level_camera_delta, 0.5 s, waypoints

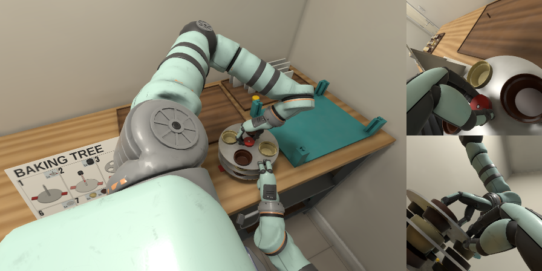R 165 508 312, 8 40 91, 4 -92 40, 0, tips 12 33 105, 18 45 105, 3 46 105. L 139 493 404, 1 100 0, 100 -1 2, 26, tips 19 -19 104, 15 -58 105, 3 -58 105. Base. Head 67 48. Camera 612, -2 76 66, 100 2 0

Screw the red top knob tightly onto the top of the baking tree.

R500500500499500500500t502519493i499491496m500496498 L501504500500584501484t491463483i503525490m502512496 B500500500
